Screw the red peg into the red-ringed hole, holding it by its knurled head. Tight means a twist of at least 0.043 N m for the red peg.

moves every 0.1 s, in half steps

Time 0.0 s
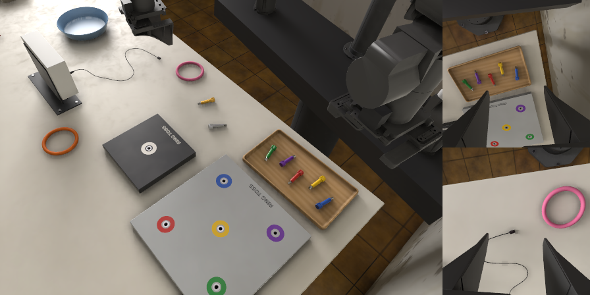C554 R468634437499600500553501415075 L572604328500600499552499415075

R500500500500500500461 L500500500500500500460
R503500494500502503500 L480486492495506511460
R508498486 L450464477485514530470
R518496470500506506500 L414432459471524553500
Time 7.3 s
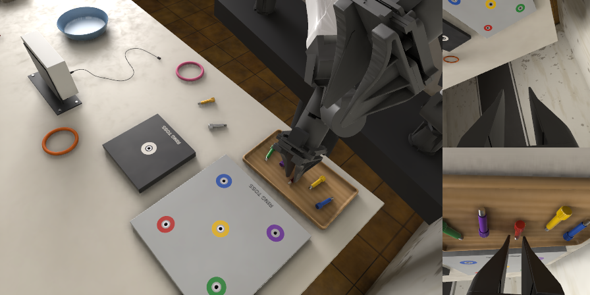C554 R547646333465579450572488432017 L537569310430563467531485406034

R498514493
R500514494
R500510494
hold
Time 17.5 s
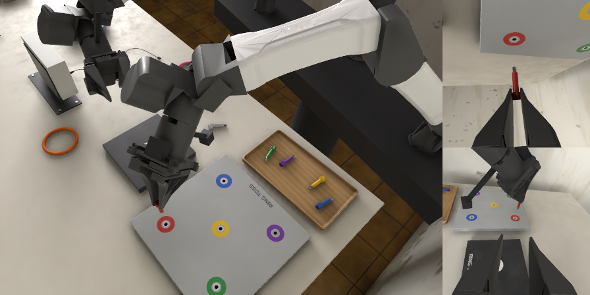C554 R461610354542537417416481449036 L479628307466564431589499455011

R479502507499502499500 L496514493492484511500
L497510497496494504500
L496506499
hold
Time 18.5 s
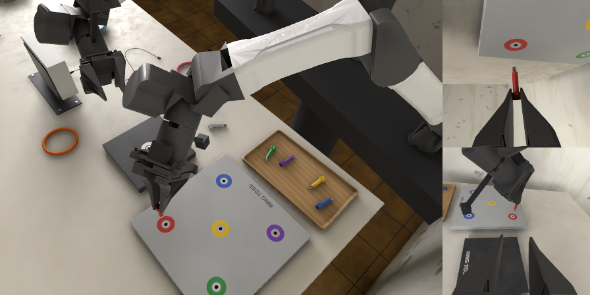C554 R458610354541537416416480450036 L479632307468561427592500460011

L496534496494490506500
L496530496
L497526494494490509500
L497520494
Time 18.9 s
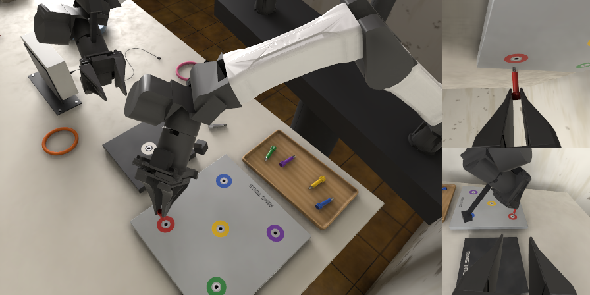C554 R458610354541537416416480450036 L479637307470560426593500463011

L496514496
L496510496496494504500
L496506496497496503500
hold
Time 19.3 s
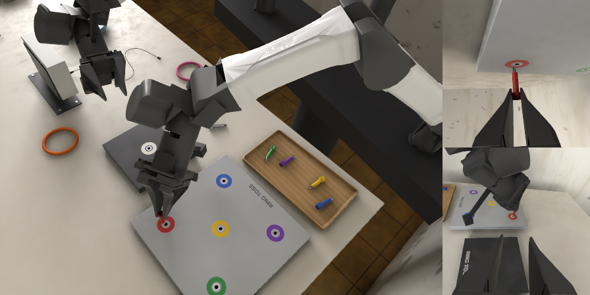C554 R458610354541537416416480450036 L479638307470559425593501464011

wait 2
L501496496497500500500
L503492494497500497500
L504490496
hold
L503492497
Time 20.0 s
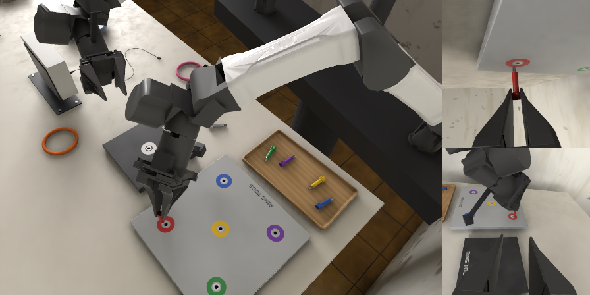C554 R458610354541537416416480450036 L479638307470559425593501464011

hold
hold
hold
hold
L504502496499498501500
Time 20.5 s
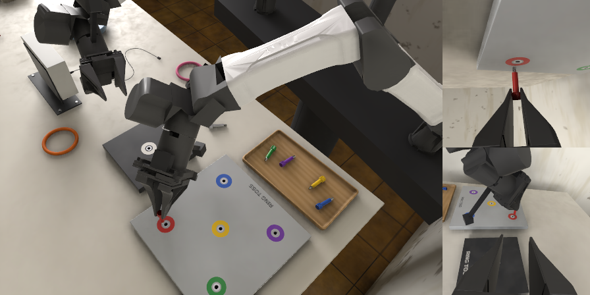C554 R458610354541537416416480450036 L479637307470559425593501464011

L506504497
L507508496499498504500
L503504497
L501502499
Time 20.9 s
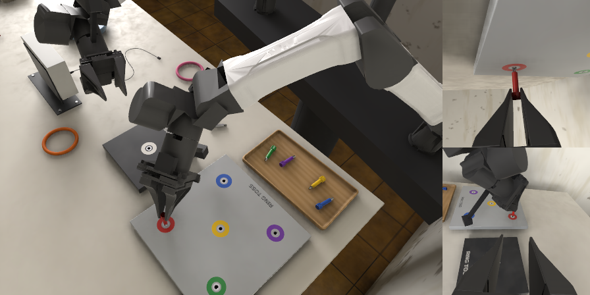C554 R458610354541537416416480450036 L480639307471559424594501465011

L503504500
L504506499500498500500
L506506500
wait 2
L489500503500522500500
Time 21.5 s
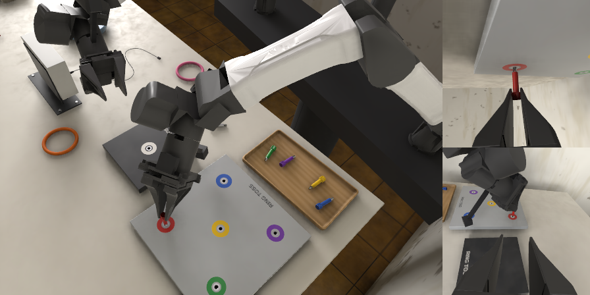C554 R458610354541537416416480450036 L480639306470558424594502465011

L473494505499546501500
L466490509497572503500
L462486516497590503500
L465486522494602503500
